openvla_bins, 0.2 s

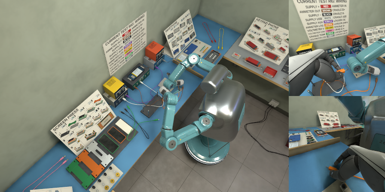R 308 -133 1794, 3 -13 99, 100 3 -3, 11, tips 15 29 124, 16 65 126, 7 44 75. L 172 -34 1469, 37 6 93, 77 54 -34, 0, tips 16 -36 125, 17 -57 125, 7 -45 62. Base. Camera 1474, -1 -53 -85

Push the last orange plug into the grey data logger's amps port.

128 130 135 128 128 128 29 128 128 128 128 128 128 128 128 128 128 128 128 128 128 128 0 128 128 128 128 128 128 128 128 128 128 128 128
